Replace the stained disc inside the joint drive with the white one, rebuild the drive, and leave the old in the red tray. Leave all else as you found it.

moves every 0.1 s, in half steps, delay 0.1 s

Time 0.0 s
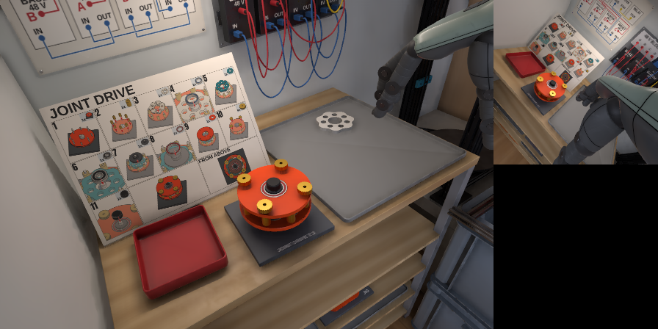C538 R550556339500600500431500572115t519487648i527625649m505626650r484626645e581565267

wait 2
Ri501500500m501500500r500488501
Ri502500500m502500500r500451492
Ri503500500m502500500r502430465
Rm502500500r503442438
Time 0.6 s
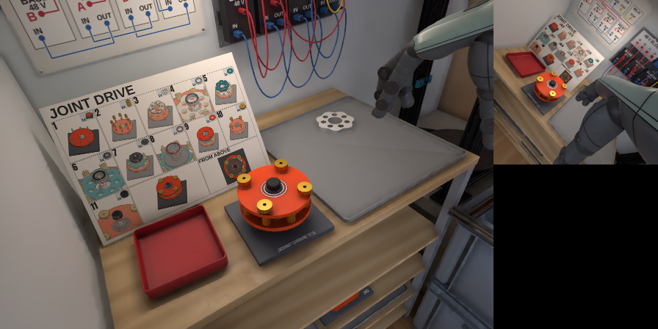C538 R550556339500600500431500572115t519487648i529625649m507626650r483590642e581565267

Rr503474446
hold
hold
R498502503i500499500
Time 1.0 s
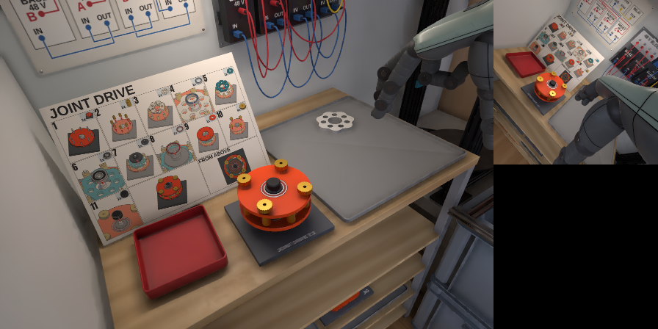C538 R550556339500600500431500572115t519487647i530625649m508626650r486548581e581565267

R486510515t500504501i500494501m500496500
R473518530t500507501i500491501m500493500
R459528545500498500500t500509501i500489500m500490500
R448536557t500510500i500490500m500490500
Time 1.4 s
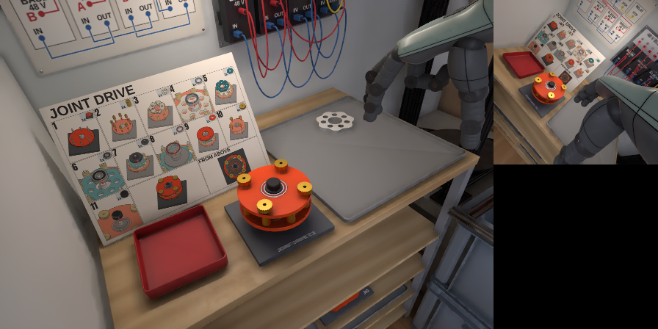C538 R546559343500600500431500572107t520493649i530617650m508620650r486548580e579565268

R445538562t500510500i500490500m500489500
R442538562t500511500i500490500m500489500
R442538562502498501500t500511500i500490500m500489500
R442538562t500511500i500490500m500490500
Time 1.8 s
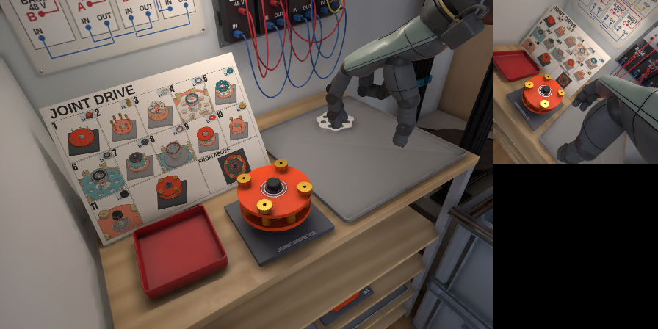C538 R534567357500600499430501571080t520506649i530603650m508606650r486548580e574562272

R445538562t500511500i500489500m500490500
R447536559504500501500t500510500i500489500m500489500
R458528546t500510500i500489500m500489500
R469518532t500509500i500495500m500489500
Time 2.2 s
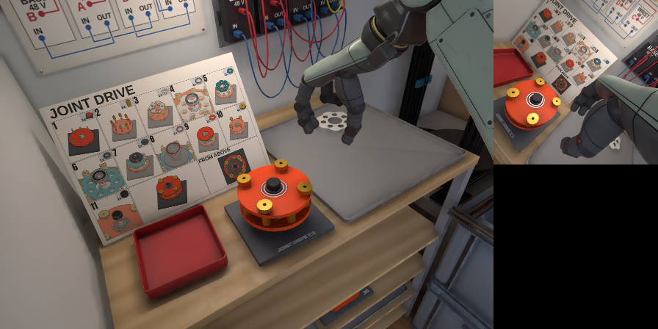C538 R522575370501600499429501570052t520519649i530589650m508592650r486548580e568556278

R485510516t500508500i500496500m500495500
R496502507t500503500m500496500
Rt500503500
Rt500509498i500494499m500494499r500501498
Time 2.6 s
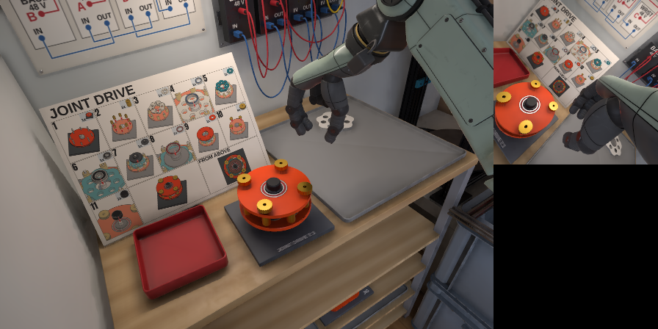C538 R519577373500600500429500571038t520527649i530584650m508584650r486548580e566553280

R498500499500498500500t500501500i500499500m500499500r500501499
R495500497t500499500m500501500 B500500498
R495500497 B500500496
R493500496 B500500493
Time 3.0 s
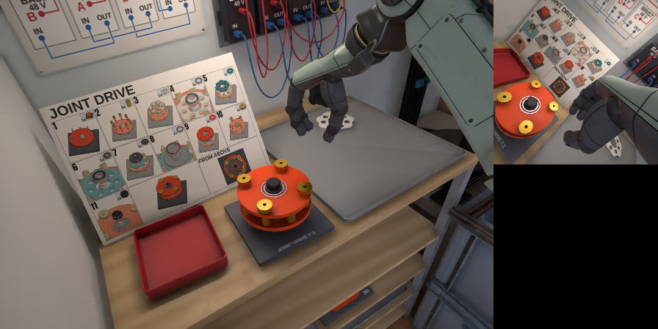C538 R519577373500600500429500570033t520530648i530582650m508582650r486549579e566554280

R489500495500498500500 B500500490
R484500492500496500500 B500500487
R479498492 B500500484
R472500488500496500500 B500500482
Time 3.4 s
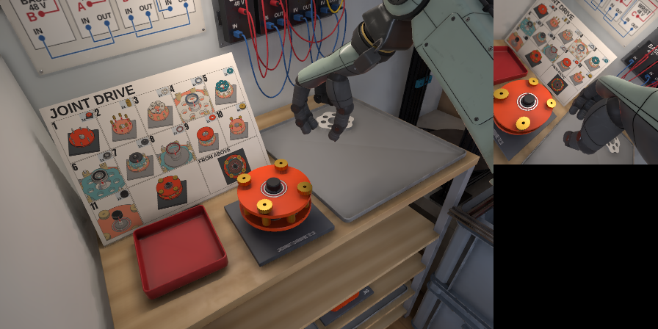C538 R522577374500600500430500571034t520529648i530582650m508583650r486549579e568554280

R465500484500494500500 B500500481
R460500481500492500500 B500500480
R456498480500492500500 B500500479
R452500479499492502500 B500500478
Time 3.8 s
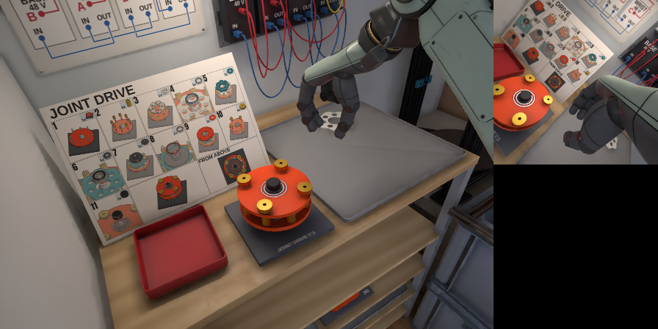C538 R525577376501600500431501572034t520529648i530582650m508583650r486549579e569554281

R450500479499492502500 B500500477
R451500478500492500500 B500500477
R449498476500492500500 B500500478
R447500476500492500500 B500500479
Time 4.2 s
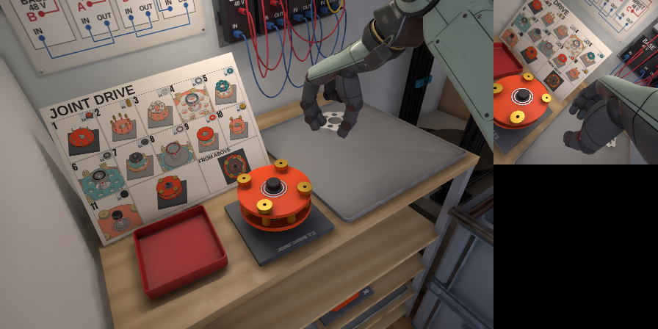C538 R526577376501600500431501573034t520529648i530582650m508583650r486549579e571554282

R449500478502492501500 B500500480
R450500479500492500500 B500500482
R452498479499492502500 B500500484
R456498481499492502500 B500500486
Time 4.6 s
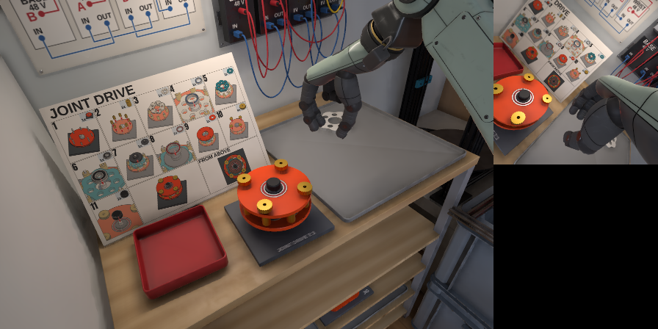C538 R525577376501600500431500573034t520529648i530582650m508583650r486549579e571555282

R461500484500494500500 B500500489
R467500486500496500500 B500500492
R473500486500496500500 B500500494
R480500489500496500500
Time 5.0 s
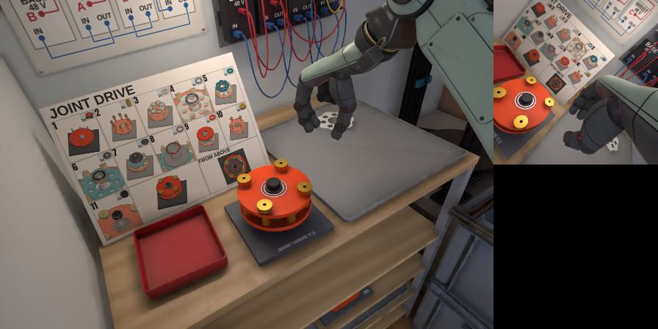C538 R522577375500600500430500572034t520529648i530582650m508583650r486549579e570555282

R484500492500496500500
R486500491 B501500501
R492500491 B503500501
R499500491 B504500500
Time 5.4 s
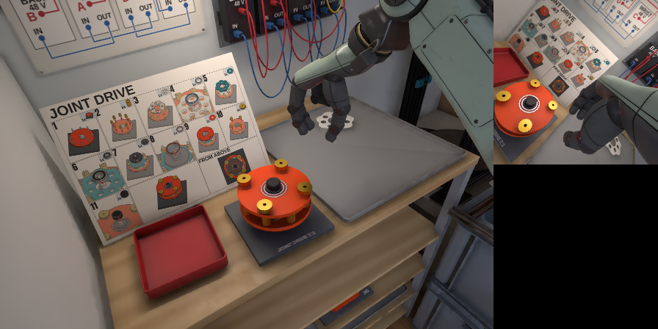C538 R519577373500600500429500570034t520529648i530582650m508583650r486549579e569555281

R504502493 B504500500
R507502492 B505500500
R508500488 B507500500
R507500485 B508500500
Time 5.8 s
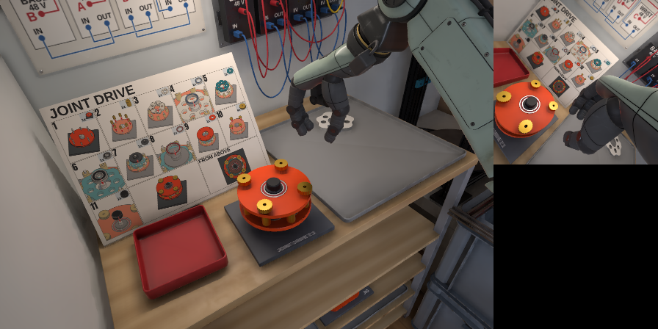C538 R519577373500600500429500571034t520529648i530582650m508583650r486549579e568556281

R507500485 B509500500
R508500484 B510500500
R510500482 B510500500
R511500480 B511500500
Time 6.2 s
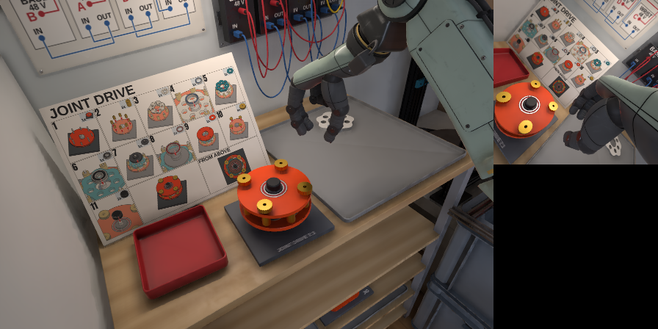C538 R519577373500600500429500571034t520529648i530582650m508583650r486549579e568558282

R511498479 B512500500
R511500479 B513500500
R512502477 B513500500
R515500475 B514500500
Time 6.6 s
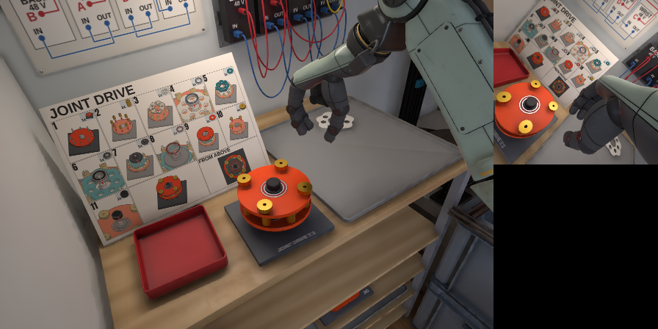C538 R519577373500600500429500571034t520529648i530582650m508583650r486549579e567561283

R515500475 B515500500
R515500475 B516500500
R515502473 B516500500
R515500473 B516500500
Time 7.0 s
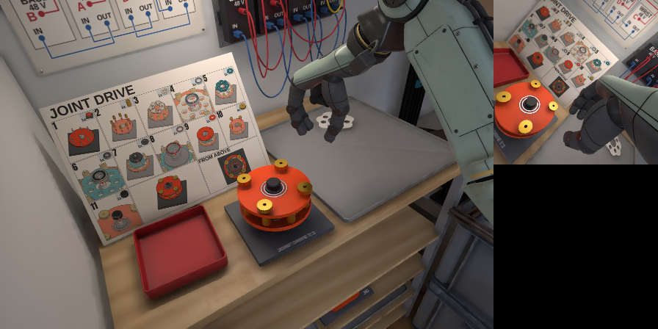C538 R519577373500600500429500571035t520529648i530582650m508583650r486549579e566564285

R516500472 B516500500
R516500470 B516500500
R516500472 B517500500
R516500472 B517500500
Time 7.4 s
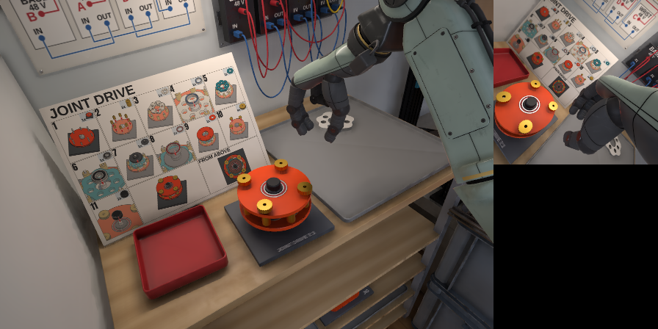C538 R519577373500600500429500571035t520529648i530582650m508583650r486549579e564568286

R514502471 B517500500
R514502471 B517500500
R516500472 B517500500
R516500472 B516500500
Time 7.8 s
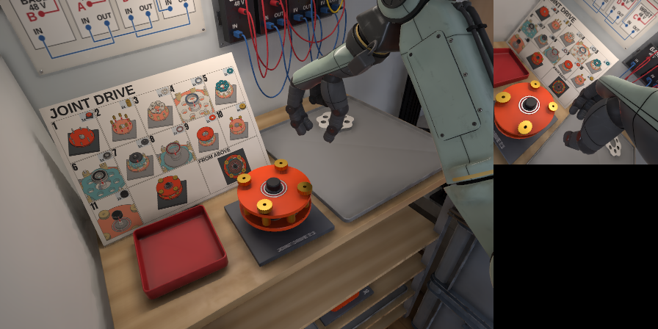C538 R519577373500600500429500571035t520529648i530582650m508583650r486549579e563570288

R515500473 B516500500
R516500472 B516500500
R515500473 B515500500
R515500475 B515500500
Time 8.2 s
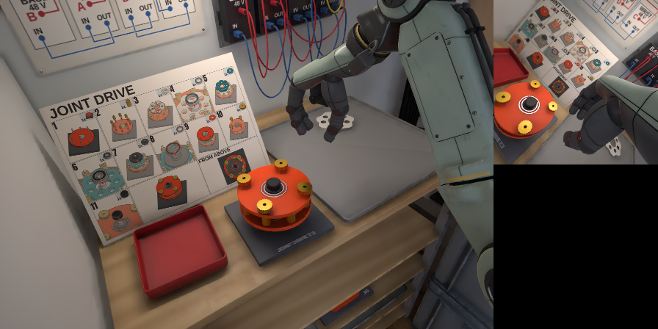C538 R519577373500600500429500571035t520529648i530582650m508583650r486549579e561573290

R513498475 B515500500
R512500477 B514500500
R512502477 B513500500
R511500479 B512500500
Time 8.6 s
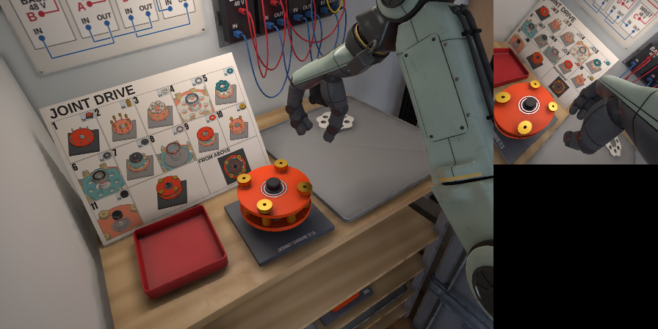C538 R519577374500600500429500571035t520529648i530582650m508583650r486549579e560575291

R513500481 B511500500
R513500481 B511500500
R510500482 B510500500
R507500485 B509500500
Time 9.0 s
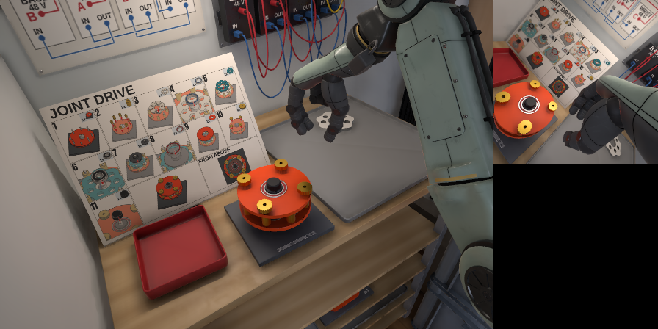C538 R519577374500600500429500571035t520529648i530582650m508583650r486549579e559576292

R507500485 B508500500
R506500487 B507500500
R505498491 B506500500
R505498491 B505500500
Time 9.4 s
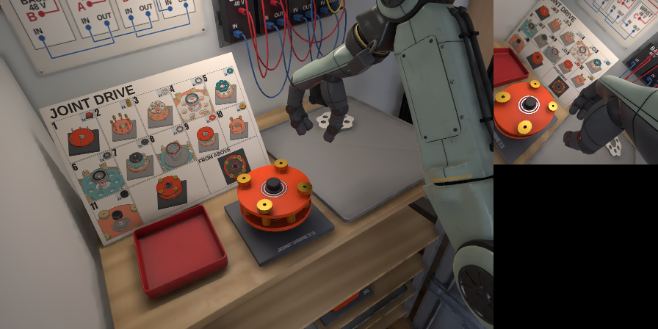C538 R519577374500600500429500571035t520529648i530582650m508583650r486549579e558577293

R503500492 B504500500
R502502494 B503500500
hold
hold
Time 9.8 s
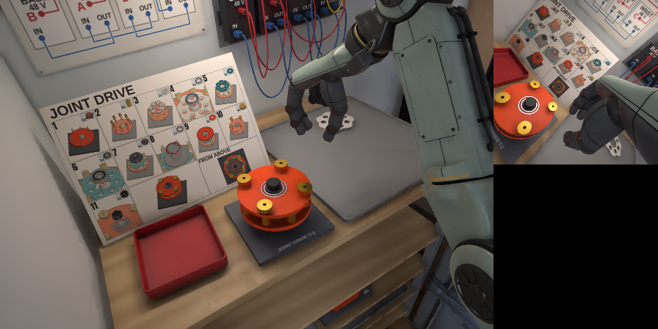C538 R519577374500600500429500571035t520529648i530582650m508583650r486549579e557577293

hold
hold
R500502500e502494494
Re502488488
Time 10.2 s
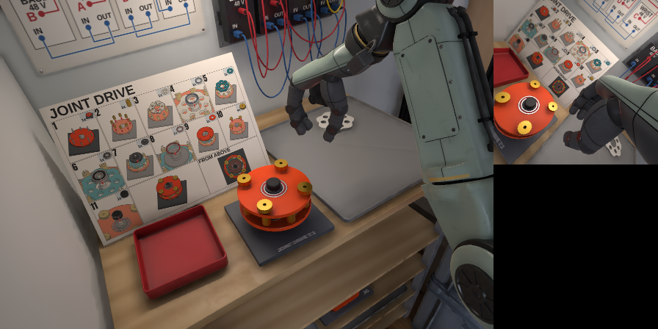C538 R519577374500600500429500571035t520529648i530582650m508583650r486549579e557577293

R500500500e503482484
Re503482486
R500498500
R500500500
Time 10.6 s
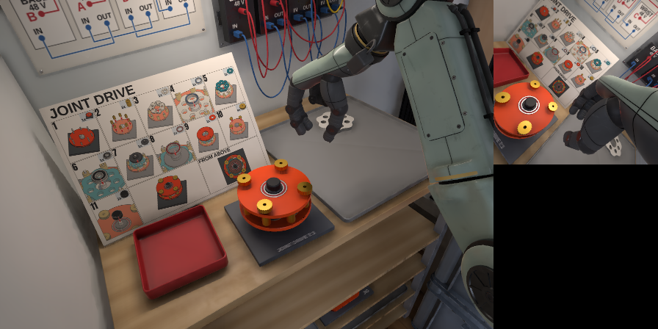C538 R519577374500600500429500571035t520529648i530582650m508583650r486549579e558574291

hold
hold
R497502495500510500500
R495504490500520500500
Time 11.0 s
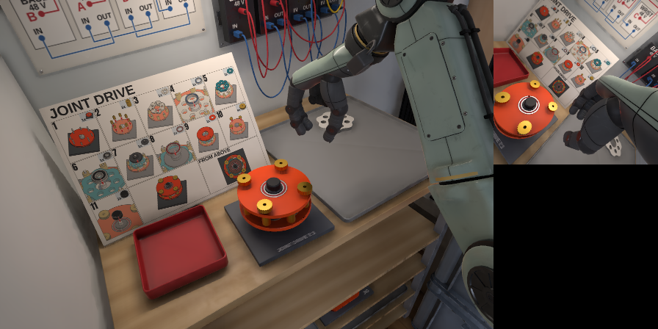C538 R519578374500600500430500571035t520529648i530582650m508583650r486549579e558574290

R492506485500526500500
R491506482502532501500
R490508480500534500500
R492508480500534500500
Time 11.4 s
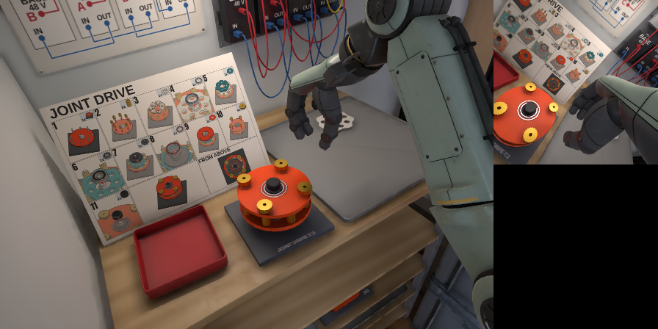C538 R517579370500600500447500585035t520529648i530582650m508583650r486549579e557575284

R491508482500534500500
R491510482500534500500
R489510482501534498500
R490508480501534498500
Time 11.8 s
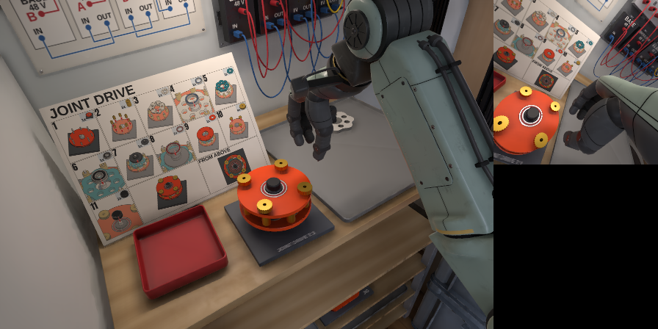C538 R515581366500600500471500596035t520529648i530582650m508583650r486549579e558576278

R492508480500534500500
R491508482500534500500
R491510482500534500500
R489510482500534500500
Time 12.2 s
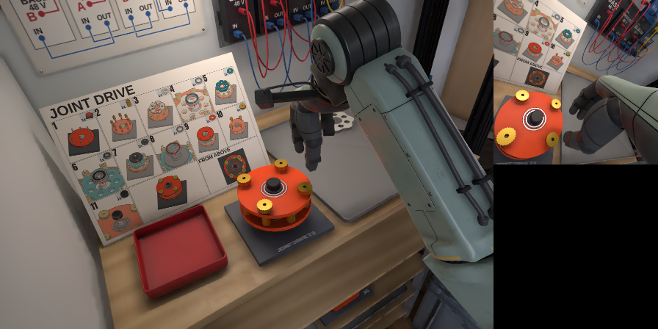C538 R513583362500600500498500600035t520529648i530582650m508583650r486549579e557576274

R490510480500534500500
R489508482500534500500
R491508482498534499500
R491508482498534499500
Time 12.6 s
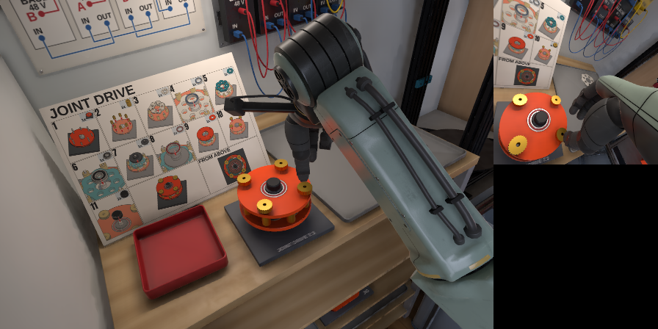C538 R511585358500600501524499597035t520529648i530582650m508583650r486549579e556576274

R492506487498528499500
R495506490498520499500
hold
R501500498500502500500
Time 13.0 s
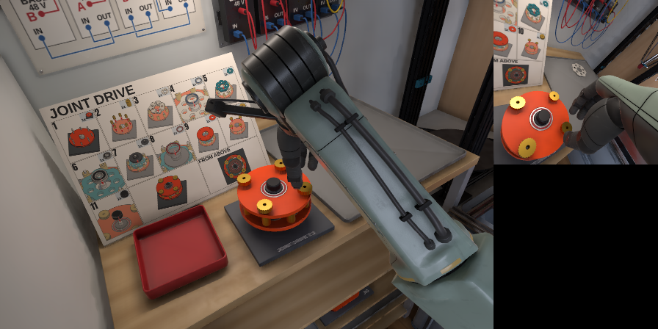C538 R510586355500600500542500591035t520529648i530582650m508583650r486549579e553576275

R500500500
hold
hold
R504500501
R508500503500502500500
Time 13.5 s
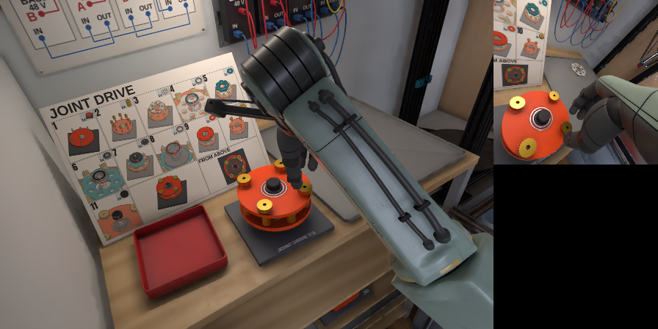C538 R510586355500600500543500590035t520529648i530582650m508583650r486549579e553576275

R506504502
R502510501
R500512500
R500512500
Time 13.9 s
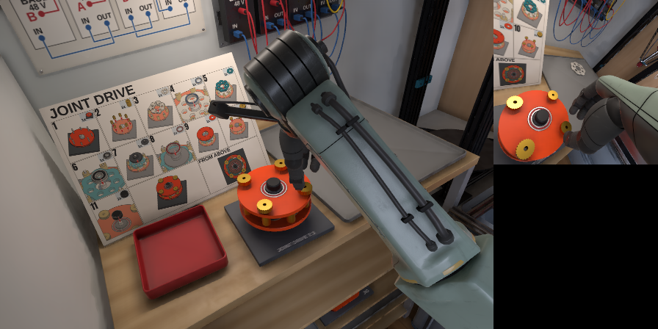C538 R511588355500600500543500590035t520529648i530582650m508583650r486549579e553576275

R500510500
R500510500
R500510500
R500512500
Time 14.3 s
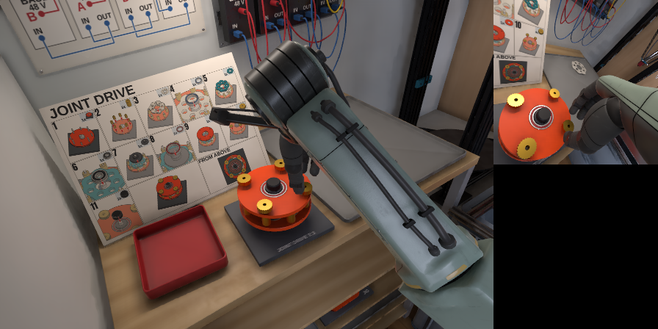C538 R511590355500600500543500590035t520529648i530582650m508583650r486549579e554576274

R500512500
R500510500
R500510500
R500510500
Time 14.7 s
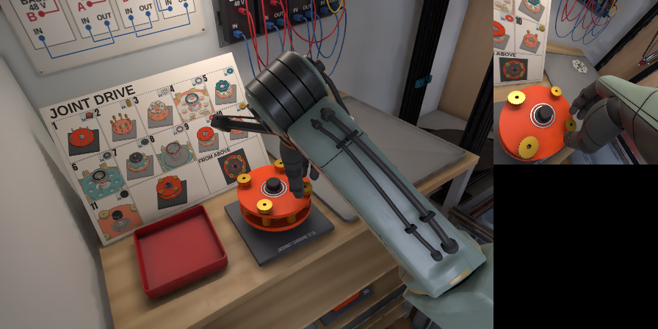C538 R511593355500600500543500590035t520529648i530582650m508583650r486549579e555576273

R500512500
R500512500
R500510500
R500510500
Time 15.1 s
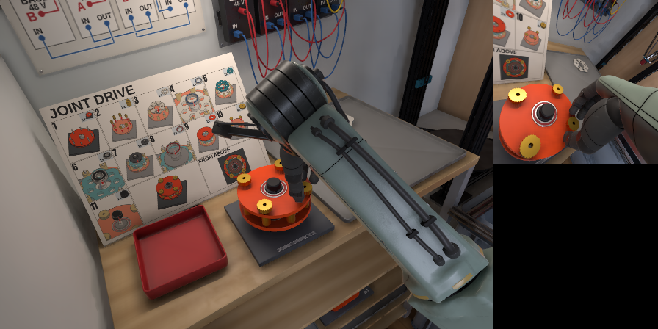C538 R511595355500600500543500590035t520529648i530582650m508583650r486549579e556576272

R500512500
R500500500
Ri501501500
hold
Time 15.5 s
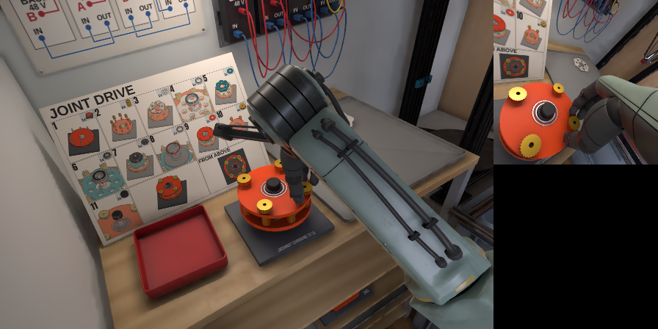C538 R511596355500600500543500590035t520529648i530582650m508583650r486549579e556576272

hold
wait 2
Ri500499500
R502500501t500504500i499497500m500498500
R504500499t501516497i499492498m500492498r500500498
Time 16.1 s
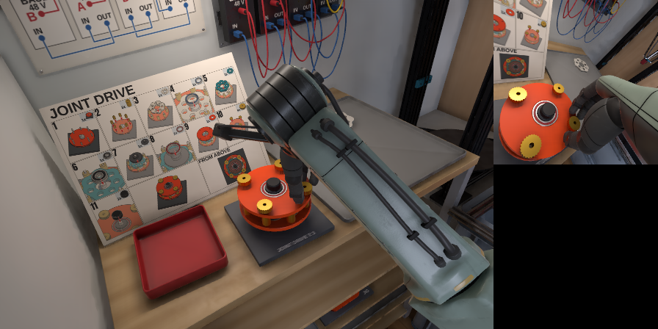C538 R511596355500600500543500590035t520529648i531583650m508583650r486549579e556576272

Rt503532489i498484495m500485494r500500496
Rt505544480i497477492m499478490
Rm499483492r500500497
R501498503500496500500t505541481i497479493m499482493r500500497
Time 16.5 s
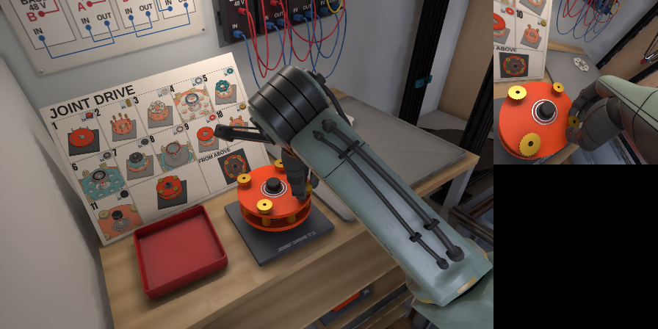C538 R511596355500600500543500590018t520539647i530576648m508575647r486549576e557576271

R501498503500480500500r500501497
R501498503500460500500t506541480i497479492r500501497
R501498503500452500500r500501497
R501498503500450500500
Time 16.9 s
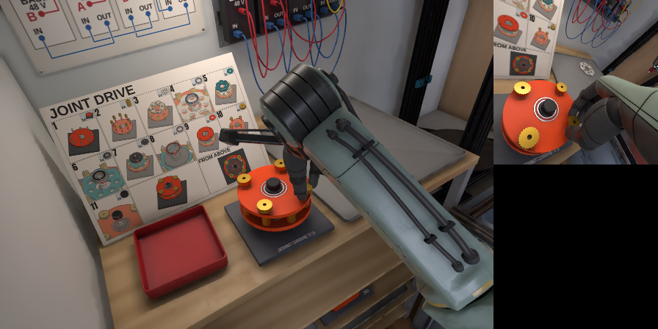C538 R511596355500600500529500596017t522539647i530576649m507574648r486550572e560577269

R499498502502450501500t501541480i498478492m500485493r500501497
R497498503502448501500
R497498501502448501500t496541480i498477491m500488494r500501498
R497498501499448502500
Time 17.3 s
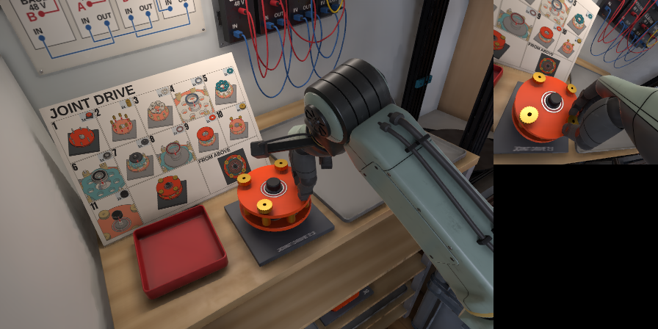C538 R512596355501600500491500600015t529540647i530577649m507571647r486551569e564577264

R495498503499442502500t491538481
R495498503500436500500
R496498501502432501500t489538481
R496498501499432502500
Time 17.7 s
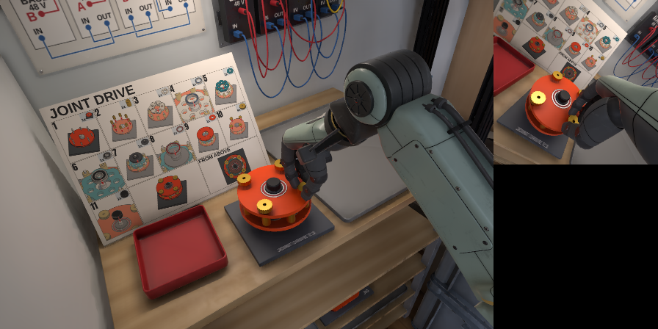C538 R512596355501600500450501587014t530541647i530577649m506571647r486551568e564577263

R497498503499450502500m501485493
R498500506500478500500
R499498504500494500500i497480492m500482492
hold
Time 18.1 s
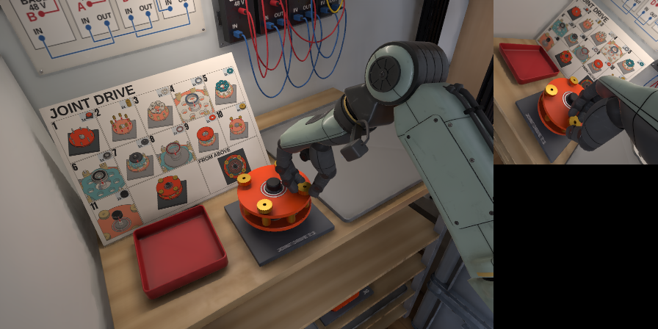C538 R511596355500600500423500564017t519539647i530574649m507575648r486551568e563577267

R500500500
hold
hold
hold
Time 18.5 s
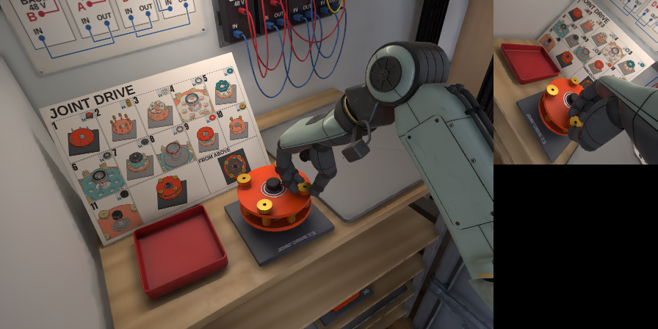C538 R511596355500600501423500563016t516540647i530574649m506576648r486551568e563577266

hold
R500500500500500500500t505539481m500480491
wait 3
Rt503527489i498487495m501486494
Rt501507498i500497499m500497499
Rt500499500i500501500m499500500
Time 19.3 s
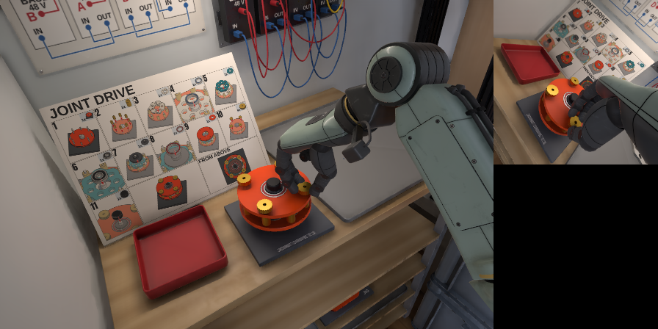C538 R511596355500600501423499563017t516539647i530574649m506577649r486551568e563577266

Rm499500500
Ri499501500m500501500
Rt500500499
R501500503500510500500t500498500i500503500m501503500
R501500504498534499500t500498500
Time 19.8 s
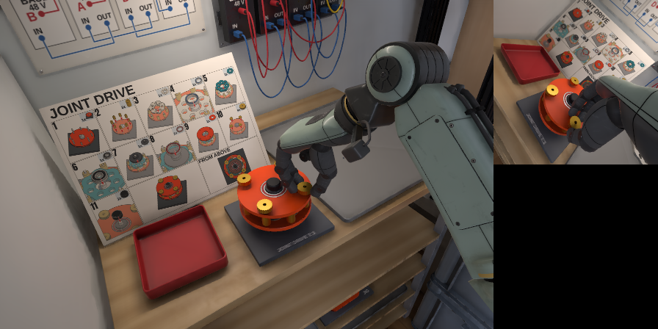C538 R511596355500600501423499563022t516537647i530577649m505579649r486551568e563577266

R499500504498556499500t500498500i500502500
R497500501500566500500t500499500m500499500
R498498499502566501500i500499500m500498500
R500498500503566499500i500498500m500497500
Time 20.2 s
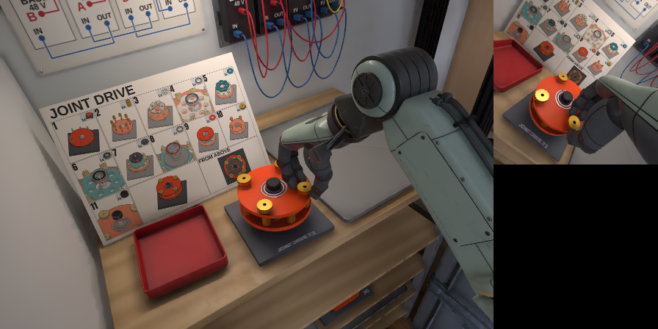C538 R511596355500600499451501587026t516535647i530579649m506581649r486551568e564577263

R500500500501566498500t501499500m500499500r500499503
R499502502500566500500t502498500i500500501m501500500r500498505
R499502502500568500500i500501500r500498505
R499500497500568500500t501498501m501501500
